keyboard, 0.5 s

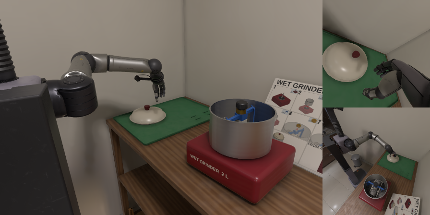R -38 374 1065, 0 100 -1, 18 1 98, 50, tips 12 8 104, 18 71 106, 3 71 106, -11 71 102. Base. Camera 532, -2 38 93, 100 6 0

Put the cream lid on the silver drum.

> a54 f33 w73 q25
